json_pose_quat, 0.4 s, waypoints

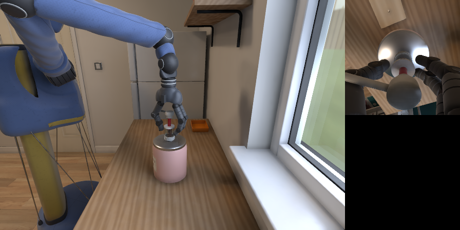R 418 -799 225, -1 0 -100, 54 -84 0, 51, tips 0 -38 176, 15 36 178, -15 36 178. Base. Camera 55 -1435 548, 48 81 -34, 86 -52 -1
{"arm": {"position": [0.418, -0.799, 0.225], "rotation": [0.001, -0.960, -0.281, 0.005], "gripper": 0.051, "thumb": [0.000, -0.038, 0.176], "index": [0.015, 0.036, 0.178], "middle": [-0.015, 0.036, 0.178]}, "base": [0.000, 0.000, 0.000]}

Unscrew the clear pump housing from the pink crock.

{"arm": {"position": [0.418, -0.800, 0.224], "rotation": [0.000, -0.959, -0.282, 0.004], "gripper": 0.041, "thumb": [0.000, -0.031, 0.176], "index": [0.015, 0.028, 0.178], "middle": [-0.015, 0.028, 0.178]}}
